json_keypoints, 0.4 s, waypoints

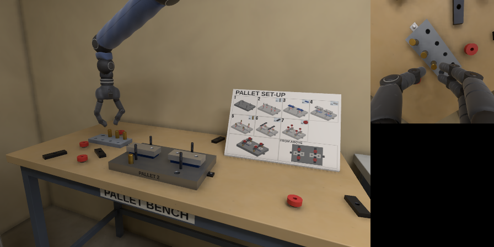R 838 -71 955, 0 0 -100, -50 87 0, 28, tips 0 -26 177, 15 25 178, -15 24 178. Base. Camera -187 -543 1239, 96 10 -26, 10 -99 1
{"arm": {"points": [837.9, -71.3, 1075.5, 849.7, -92.0, 955.5, 825.6, -50.4, 955.5], "thumb": [0.0, -26.0, 176.7], "index": [15.2, 24.9, 178.0], "middle": [-15.2, 24.2, 178.3]}, "base": [0.0, 0.0, 0.000]}

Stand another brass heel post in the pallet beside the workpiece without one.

{"arm": {"points": [838.4, -70.3, 1041.7, 849.7, -90.3, 921.7, 826.6, -50.3, 921.8], "thumb": [0.0, -23.6, 176.7], "index": [15.2, 22.4, 178.0], "middle": [-15.2, 21.7, 178.3]}}
